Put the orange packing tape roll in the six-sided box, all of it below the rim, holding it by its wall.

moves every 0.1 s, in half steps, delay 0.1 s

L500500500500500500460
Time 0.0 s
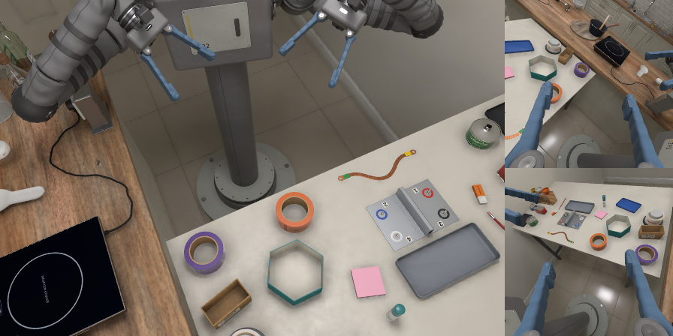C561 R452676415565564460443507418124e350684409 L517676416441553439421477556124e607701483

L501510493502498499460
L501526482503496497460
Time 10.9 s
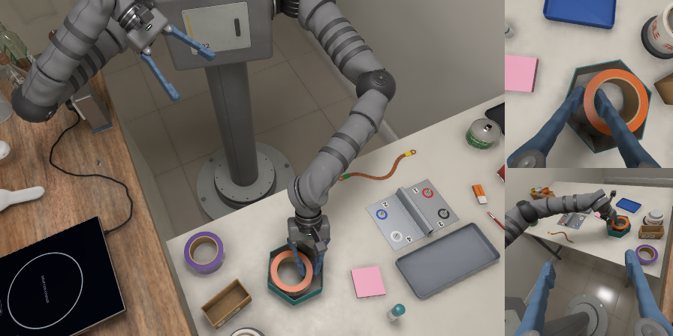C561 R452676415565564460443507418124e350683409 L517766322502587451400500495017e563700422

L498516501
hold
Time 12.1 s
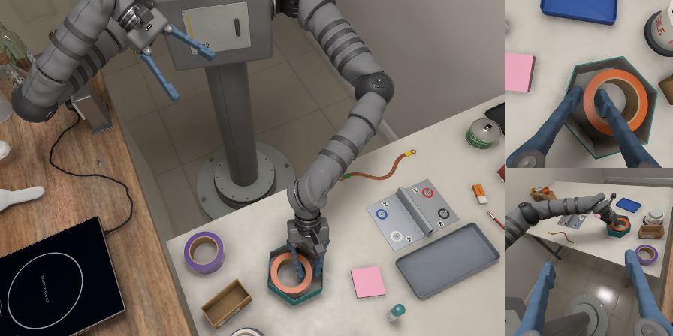C561 R452676415565564460443507418124e350684409 L517768322502587451400500496026e563702422

L500434500
L501414502
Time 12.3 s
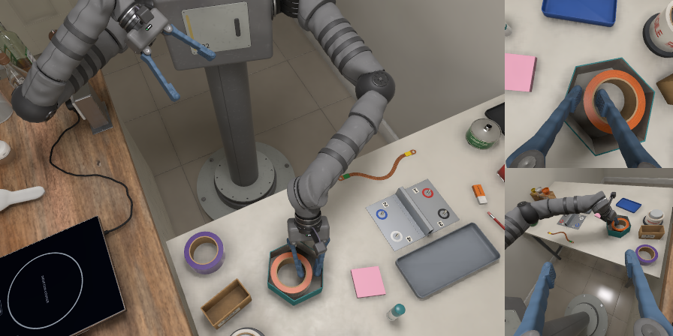C561 R452676415565564460443507418124e350684409 L517766322502587451400500496026e563701422

L502398508
L499392522
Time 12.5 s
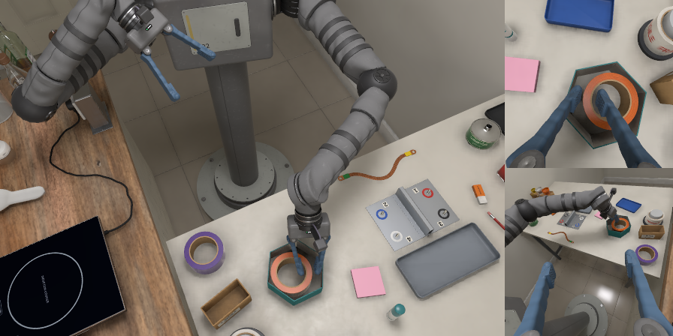C561 R452676415565564460443507418124e350684409 L517760322502587451400500496026e564697422

L497394541
L496404557502500499540
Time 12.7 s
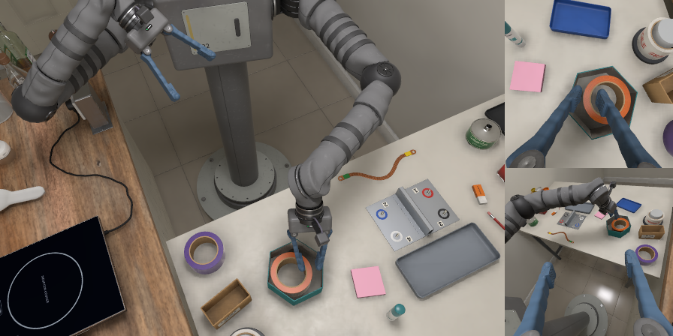C561 R452676415565564460443507418124e350684409 L517751323502587451400500496026e565693422

L498420567502500499540
L498438567502500499540
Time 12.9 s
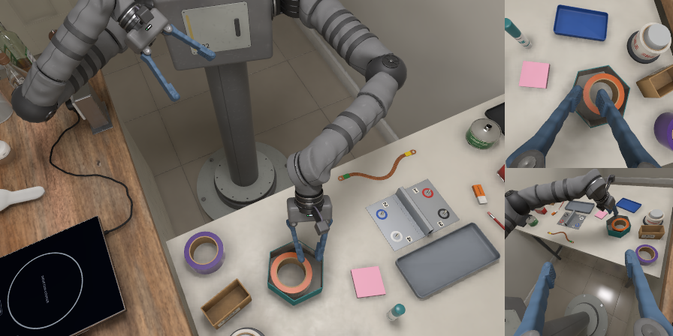C561 R452676415565564460443507418124e350684409 L517743327502587451400500496026e568688424

L497454561500500500540
L500468547500500500540
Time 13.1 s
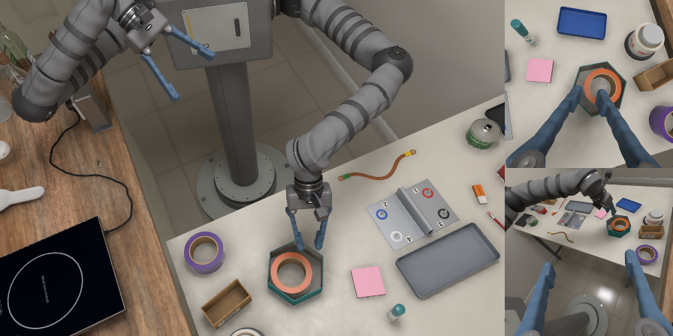C561 R452676415565564460443507418124e350684409 L516738333502587451400500496028e571685426

L498482529502500499520
hold
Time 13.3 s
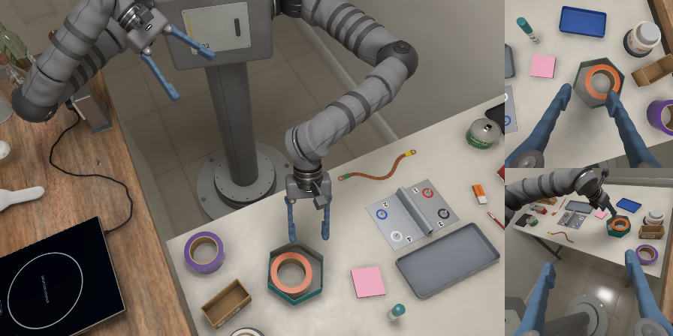C561 R452676415565564460443507418124e350684409 L516735337502587451400500496066e574683428

L500498504
hold
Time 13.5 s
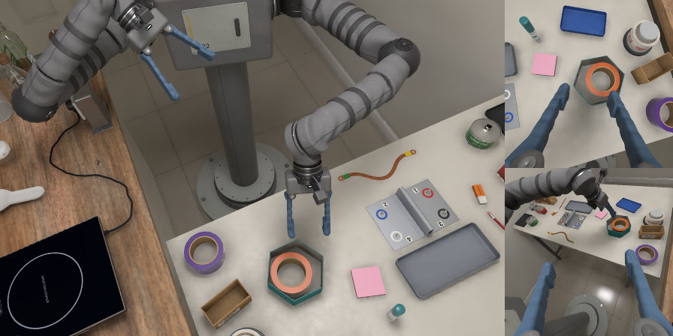C561 R452676415565564460443507418124e350684409 L516734338503587451400501496069e574682428

hold
hold
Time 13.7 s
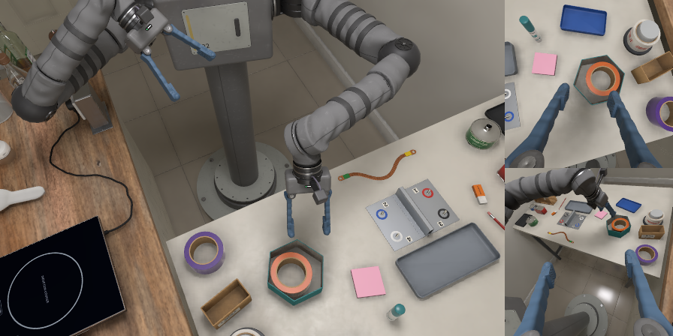C561 R452676415565564460443507418124e350684409 L516734339503587451400501496069e574682428

hold
hold
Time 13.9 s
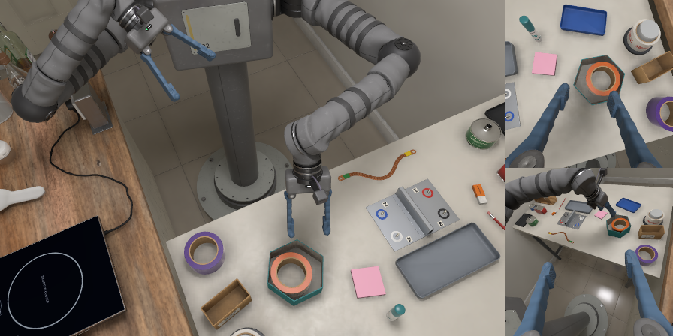C561 R452676415565564460443507418124e350683409 L516734338503587452400501496069e574682428

hold
hold
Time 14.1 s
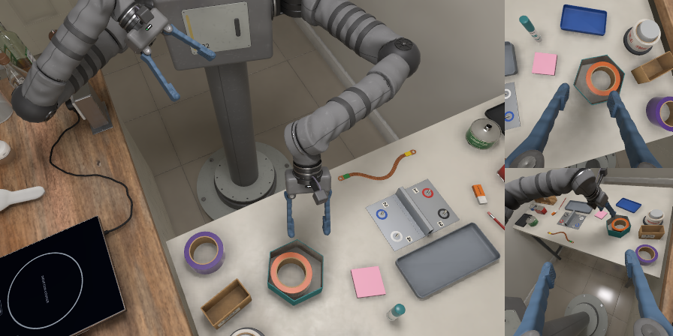C561 R452676415565564460443507418124e350683409 L516734338503587452400501496069e574682428

hold
hold
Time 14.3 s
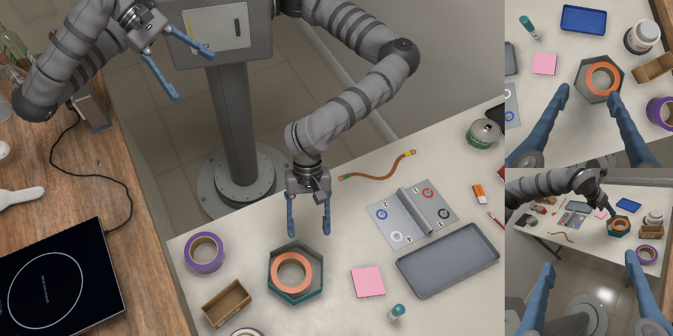C561 R452676415565564460443507418124e350683409 L516734338503587452400501496069e574682428

done
